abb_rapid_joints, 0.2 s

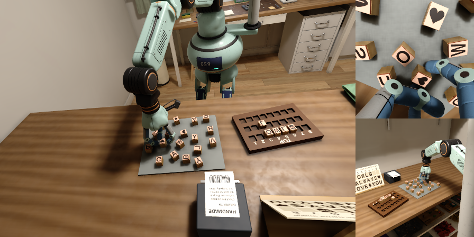R joints 4 61 51 1 61 -24, 656 -50 853, -1 0 -100, 94 34 -1, 39, tips 0 28 102, 23 13 147, -23 13 147. Torso joints 289. Camera 1024 230 1356, -64 -35 -68, -32 93 -17
MoveAbsJ [4.3,61.1,51.3,0.6,61.0,-24.5], vmax, fine, tool0;
g_MoveTo 38.7;
Set_thumb [0.0,28.4,102.5];
Set_index [23.5,12.9,147.1];
Set_middle [-23.2,13.3,146.9];
Set_torso [289.4];

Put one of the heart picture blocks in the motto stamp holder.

g_MoveTo 26.1;
Set_thumb [0.0,28.3,101.8];
Set_index [14.5,8.9,147.0];
Set_middle [-15.2,8.3,146.9];
